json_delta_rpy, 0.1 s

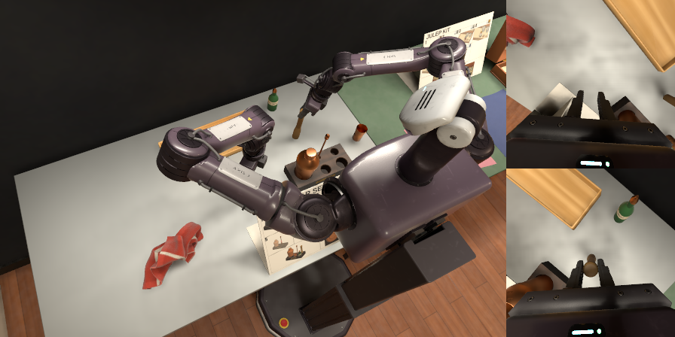R 551 -100 179, 21 22 -95, 72 -70 0, 26. L 386 199 201, 0 0 -100, 65 -76 0, 26. Base. Camera -97 488 1260, 41 -25 -88, -42 -90 6

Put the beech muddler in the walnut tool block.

{"right": {"position": {"x": -5.3, "y": -3.8, "z": 13.6}, "rotation": {"roll": 0.0, "pitch": 0.0, "yaw": 0.8}, "grip": 0.15}}
